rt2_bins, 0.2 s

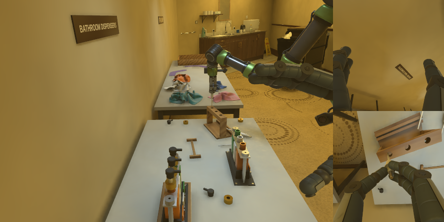R 509 -571 243, 0 0 -100, -6 100 0, 0, tips 0 -9 145, 12 8 147, -12 7 147. L 512 494 522, 96 28 -8, -25 64 -72, 126, tips 0 75 145, 12 -74 147, -12 -74 147. Base. Camera 626 767 653, 11 -92 -37, -99 -10 -7

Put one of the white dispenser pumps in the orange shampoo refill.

0 128 129 144 128 128 128 255 128 128 128 128 128 128 128 128 128 128 128 128 128 128 128 0 128 128 128 128 128 128 128 128 128 128 128 128
